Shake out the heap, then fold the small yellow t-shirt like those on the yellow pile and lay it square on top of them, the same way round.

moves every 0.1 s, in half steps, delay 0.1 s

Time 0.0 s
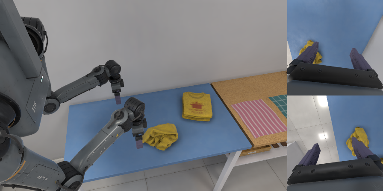C543 R481705394500600500482500598094e423662325 L450710472500600500482500598094e376664421

hold
B503501500
B512504500
B523508500
B534511500
B544514500
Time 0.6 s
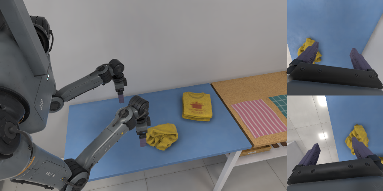C543 R489705399500600500482500598094e432662329 L458710477500600500482500598094e384664425

B552517500
B557519500
B559520500
B560520500
B558519500
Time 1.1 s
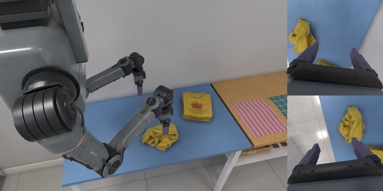C543 R518705415500600500482500598094e461662345 L487710493500600500482500598094e413664441

B554518500
B548516500
B540513500
B530510500
B519506500
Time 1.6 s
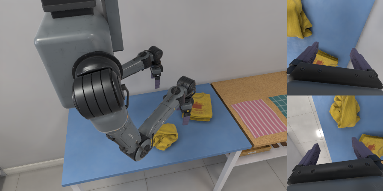C543 R541705427500600500482500598094e484662358 L510710506500600500482500598094e436664454

B508503500
hold
hold
hold
hold
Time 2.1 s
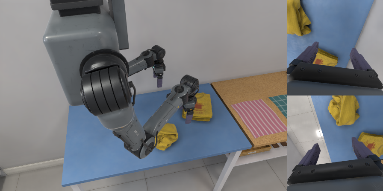C543 R543705428500600500482500598094e485662359 L512710507500600500482500598094e438664455

hold
L519502501
L542506502501500498500
L567508505501500496500
L582512505500500494500
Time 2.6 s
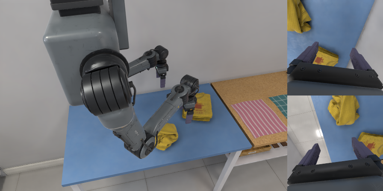C543 R543705428500600500482500598094e486662359 L520711507501600501482500598094e443665459

L590512506500500494500
L590512506500500494500
L588512505502500494500
L588512505502500494500
L590512506500500494500
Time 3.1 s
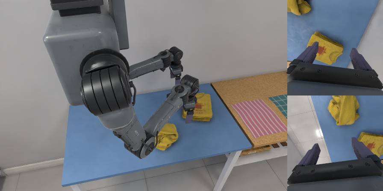C543 R543705428500600500482500598094e486662359 L545715509506600501482500598094e461664468

L587512504500500494500
L569510504502500494500
L549506502501500496500
L523502501
L508500501
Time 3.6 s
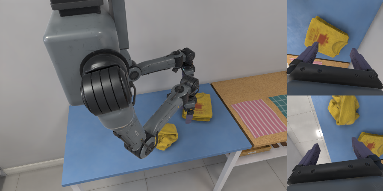C543 R543705428500600500482500598094e486662359 L562717510510600502482500598094e474660472

hold
hold
B499500500
B493502500
B481506500
B469510500
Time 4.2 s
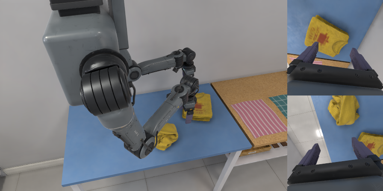C543 R541705428500600500482500598094e482662360 L560717510510599502482500598094e470660472

L493502502500500500500 B458513500
B450516500
B444518500
B442518500
B443517500
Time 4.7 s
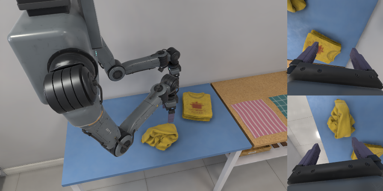C543 R513705432500600500482500598094e453662363 L532717514510599502482500598094e441660476

L501500498 B447516500
B454515500
B464512500
B476508500
B489503500
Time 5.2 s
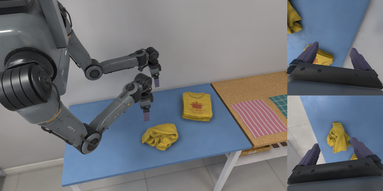C543 R486705435500600500482500598094e429662366 L505717517510599502482500598094e417660479

hold
hold
hold
hold
hold
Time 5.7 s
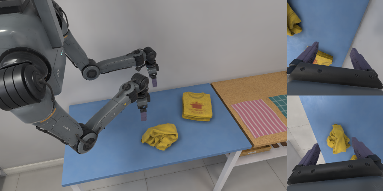C543 R486705435500600500482500598094e428662366 L505717517510599502482500598094e416660479

hold
R497512497500498500497 L498506482499506502497
R494526493500494500489 L496514462501514503489
R490540487500492500500 L492522439500520504500
R486550486500490500482 L489526425500526506482
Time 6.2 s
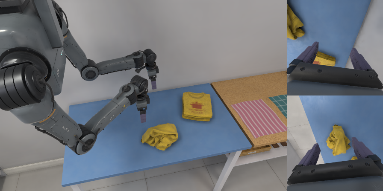C543 R484711434500600500478500598083e427662364 L504720509508600501491499600083e414661477

R484554485500488500500 L489528418500528506500
R486554486500488500493 L489528420500528506493
R486554486500490500500 L491528421500528506500
R486554486500490500497 L491528421500526506497
R488542487502490501500 L491522436500522506500
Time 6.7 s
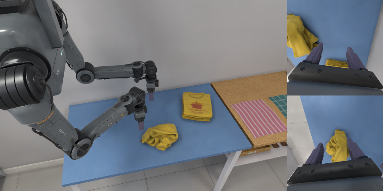C543 R480726430500600499468501595066e423663360 L501728487502600500518499598066e411662473

R492530493 L494514455500516504500
R497516497501498498500 L498508478499508502500
hold
hold
hold
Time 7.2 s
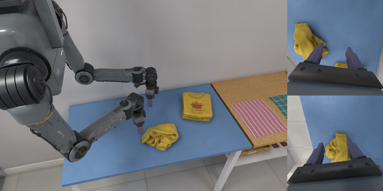C543 R479730429500600500465500594066e422664359 L500730481500600500525500597066e411662472

hold
R504510501500502500497 L510508487500500500497
R509520506499504502493 L519520473500500500493
R515532506500508500500 L526532461
R516544509500510500489 L531544454500500500495
R514550508500510500500 L530550452
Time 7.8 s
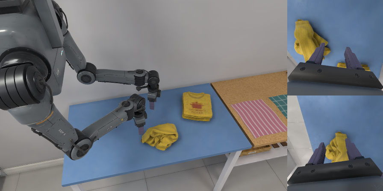C543 R481736430500600500469500595054e425663362 L505736474500600500525500597055e418660470

R514552508500510500496 L530550458501500498496
R512554507500512500500 L522554466
R509552506500510500500 L517552472
R505532504501506498500 L509532484
Re513498494
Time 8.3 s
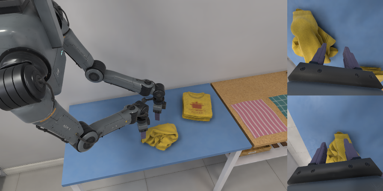C543 R485750431499600499479500598050e430661369 L511750464500600500525500597051e430655467

R500502500502500501496 L498504499500500500496
R504524500502502501500 L504524495
R503546503500506500500e528490517 L507546492
R503534503e534490507 L505534493
R504510500e527494496 L503510497
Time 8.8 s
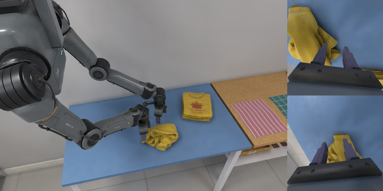C543 R485757432500600500482500598046e436659370 L512757463500600500525500597047e437651467

Re522496489
R498502499502500501497e523496492 L497502501500500500497
R500514500e525492501 L500514500
R502528501 L503526499
R503534503 L503522497
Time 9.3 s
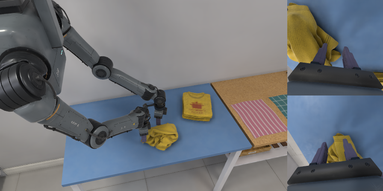C543 R485760432500600500482500598044e442657370 L512759463500600500525500597047e443647466

R503532503 L501510498
R500520500
R498506499
hold
hold
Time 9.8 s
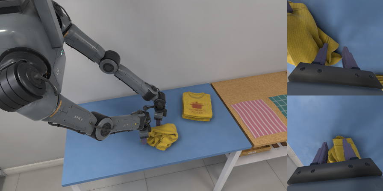C543 R486765432500600500482499598043e444654375 L512762463500600500525500597044e449642466

hold
hold
hold
Le482518502
L500498500e464538503
Re502514490 Le458548503
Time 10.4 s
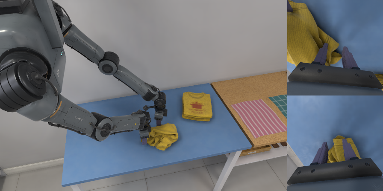C543 R486765432500600500482499598043e444655374 L512761463500600500525500597044e445646466

R500498500e500524483 Le458550503
Re493534480 Le461554502
Re489540478 Le462556502
Re489544478 Le464556503
Re487548480 Le467556502
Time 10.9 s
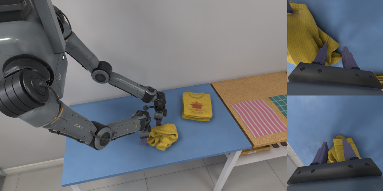C543 R486765432500600500482499598043e442665368 L512761463500600500525500597044e434661467

Re487548484 Le470554501
Re488546487 Le476552501
Re487546489 Le480550501
Re486546492 Le482550502
Re487546495 Le484548502
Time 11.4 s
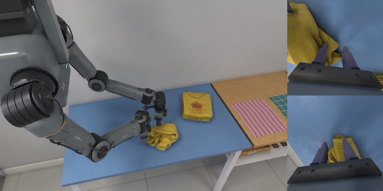C543 R486765432500600500482499598043e438678364 L512761463501600500525500597044e427675467

Re486544497 Le485546500
Re486544499 Le489544500
Re488538502 Le491538501
R500502500e492528503 L500502500e493530502
Re495520502 Le497520501
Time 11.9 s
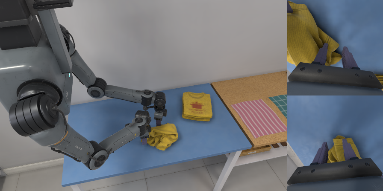C543 R486765432500600501482499598043e435689363 L512761463501600500525500597044e424686467

R500502500
Re499508504 Le500508500
hold
hold
hold
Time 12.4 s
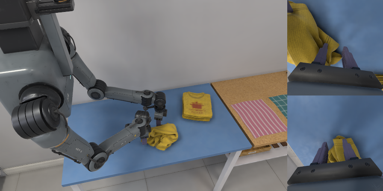C543 R486765432500600501482499598043e434691363 L512761463500600500525500597044e423688467

hold
R500510500498500499500 L500518500
R502520501 L500534500
R503524499 L501540498
R501522498 L501536498
R500514500 L499522497
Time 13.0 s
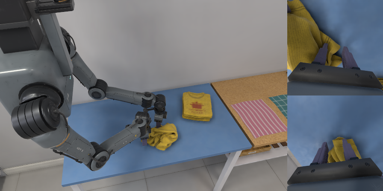C543 R486769432500600500482500598043e436690363 L512768462500600500525500597044e426687467

L498508499
L500502500
L500502500499500502500
hold
hold
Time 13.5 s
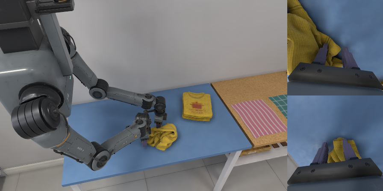C543 R486770432500600500482500598043e437690363 L512770462500600500525500597044e427687467

hold
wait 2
R500502500 L500502500
R500506500 L500504500
R500506500 L500504500
R500506500
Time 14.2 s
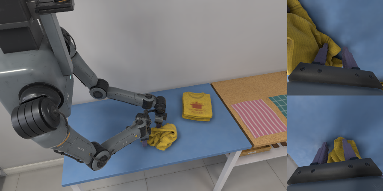C543 R486771432500600500482500598043e437690363 L512770462500600500525500597044e427687467

R498506499 L498504499
R498506499
hold
L497504501
hold
R499506497
L500506500
hold
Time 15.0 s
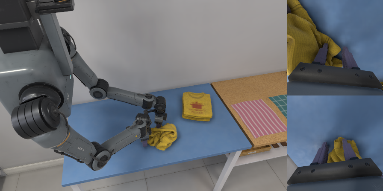C543 R486771432500600500482500598043e437690363 L513771462500600500525501597044e427687467

L497504501
hold
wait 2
R496506499497500501493 L498504499500500500493
hold
hold
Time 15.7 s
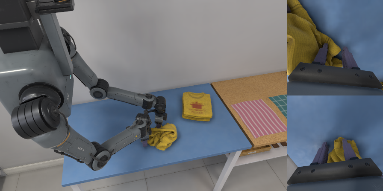C543 R486771432500600500482500598043e437690363 L513771462500600499525501597044e427687467

hold
L497504501
R498506495
R498506495498500499494 L497504501503500499493
hold
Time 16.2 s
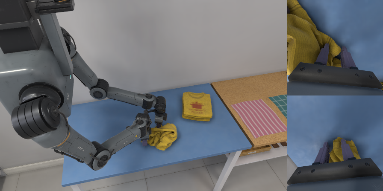C543 R487771433500600500482500598031e437690363 L513771462500600499525501597031e426687467

hold
hold
R497506497499500502494 L497506501500500500494
hold
R498508495497500501497
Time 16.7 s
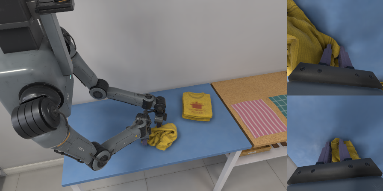C543 R487771433500600501481499598025e437690363 L513771462501600499525501597024e426687467

R498508495497500501490
R496506494497502501496 L497504501502500501493
hold
hold
R497508497
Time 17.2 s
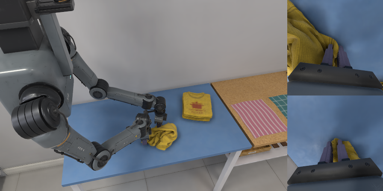C543 R487771432501600500482500598018e437690363 L513771462500600499525500597018e426687467

R496508499499500502494 L499506502500500500494
hold
R497506497497500501494 L499504504
hold
hold
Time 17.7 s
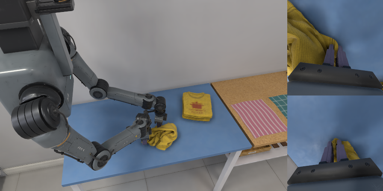C543 R487771432500600500482500598012e437690363 L513771462500600499526501597013e427687467

R495506496
R495506496499500502496 L497504501502498501496
hold
R497508497498500499497 L497506501502500501496
hold
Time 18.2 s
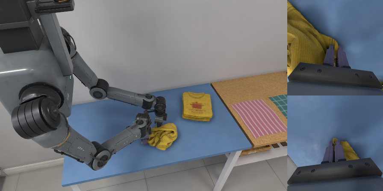C543 R487771433501600500482500598004e437690363 L513771462500600500525500597013e427687467

R496506494499500502504
R498500499500500500500 L498500499500500500497
hold
hold
hold
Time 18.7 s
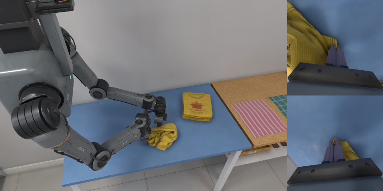C543 R487771433501600500482500598006e437690363 L512771462500600500525500597005e427687467

hold
L500502500500500500514
L500502500500500500503
hold
hold
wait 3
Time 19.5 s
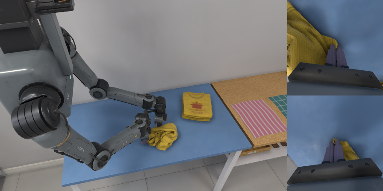C543 R487771433501600500482500598005e437690363 L513771462500600499525501597006e427687467

hold
hold
hold
hold
R500502500500500500495
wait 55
R499484497 L499486504500498500500
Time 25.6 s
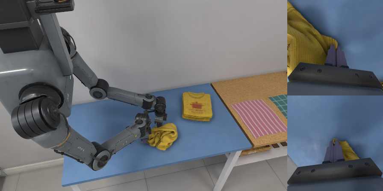C543 R487771433501600500482500598003e437690363 L512771462500600499525501597006e427687467

R497466497 L495466507500496500500
R495448496499500502500 L492448510502494501495
R496434494 L489436513502492501500
R497432490 L487434516500492500500
R498436488 L482438519500492500500
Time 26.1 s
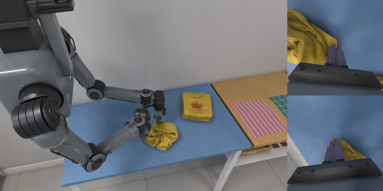C543 R486756431501600500482500598003e430692363 L510756465500600500519500598004e420690468

R499442487499500497500 L479444520501492498500
R501446487500498496500 L477448521500490494500
R501450486501494492500 L471450525499488491500
R502452484502494490500 L464452526499490491500
R504454480502496490500 L459456527499490491500
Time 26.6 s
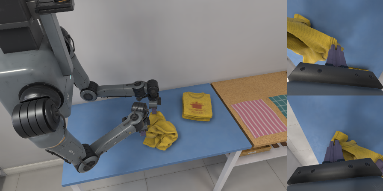C543 R486741427506600502479500598003e423693362 L502741471507600500510499599004e408693470

R504458478502496490500 L454458529499488491500
R505462476502494490500 L448460533500488489500
R503466475500494489500 L446466532500490489500
R503474477499496491500 L452476528498492493500
R505484483500498496500 L467484523500494496500
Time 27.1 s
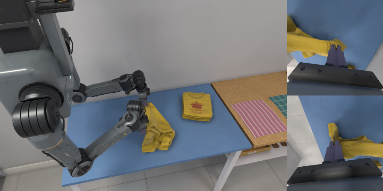C543 R487731422516599505473499596003e418694358 L488731478516599499501501600004e392695468

R505492487 L484492517503496497500
hold
R502502490
hold
hold
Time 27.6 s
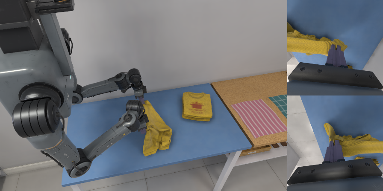C543 R487730421516598506472498596003e417694358 L486730479517598499500501600004e389695467

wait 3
R502498490 L500496511
R502488490e504484500 L500486511e499486513
R502476490e505470498 L502474512e499470513
R504464489e506460496 L503464510e500460511
R503456488e503458499 L501456509e501458513
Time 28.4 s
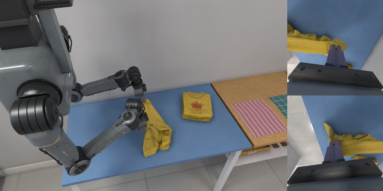C543 R487724421516598506472498596003e417689359 L486724479517598499500501600004e389689467

R502450490e502458501 L500450511e501458513
R502454490e502460501 L502452512e501460513
R502460490e503460499 L503458510e501460513
R502462490e504460495 L501462509e501460513
R502464490e505460493 L500464511e499460513
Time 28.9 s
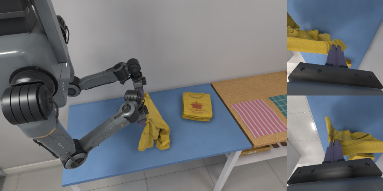C543 R487711421516599506473498596003e417677360 L486711479517598499499501600004e389678467

R502464490e505460493 L500464511e499460513
R502464490e504460495 L502462512e499460513
R502462490e506460496 L503462510e499460513
R502464490e506460496 L501462509e499460513
R502462490e506460496 L501462509e499460513
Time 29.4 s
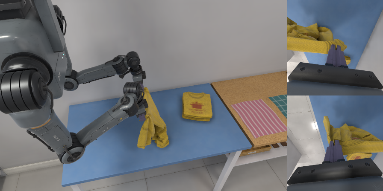C543 R487700421516598506472498596003e417666360 L486700479517598499499501600004e389667467

R502462490e506460496 L500462511e499460513
R504462491e506460496 L502462512e499460513
R504462491e506460496 L502462512e501460513
R502466490e505460493 L503466510e499460513
R502476490e507462488 L501474509e497462512
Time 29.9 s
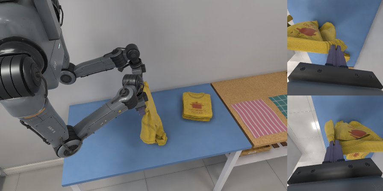C543 R487689421516598506472498596003e417655359 L486689479517598499499501600004e389655467

R503490488e509478488 L501488509e497476512
R503498488e505494493 L500498511e497494512
Re503502497 Le499502513
hold
hold
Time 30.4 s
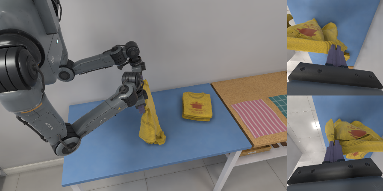C543 R487687421516598506472498596003e417652358 L486687479517599499500501600004e389652467

hold
hold
hold
hold
hold
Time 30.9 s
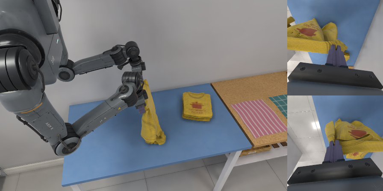C543 R487687421516598506472498596003e417652358 L486687479517598499500501600004e389652467

hold
hold
hold
hold
hold
hold
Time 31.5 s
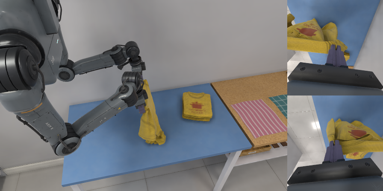C543 R487687421516598506472498596003e417652358 L486687479517598499500501600004e389652467

hold
hold
hold
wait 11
Le500500522
Le501500530
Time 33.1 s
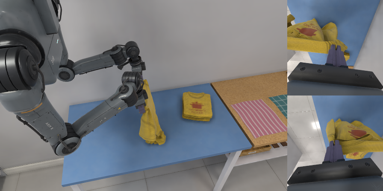C543 R487687421516598506472498596003e417652358 L486687479517598499499501600004e389652468

Le503500536
Le505500536
Le506498539
R504500491496502499500 L502500512e507498537
R506488496496504494500 L503488514504498495500e500498528
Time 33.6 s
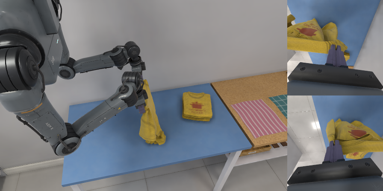C543 R487687421516598506472498596003e417652358 L486687479517598499500501600004e390652474

R510474502498504488500 L503472519504496489500e492498520
R516456509500504483500 L505454526506494481500
R519442512501506477500 L508442529507494477500
R522436515501506475500e551496479 L510436530508494475500
R523436518501506475500e555492485 L510434530506492474500
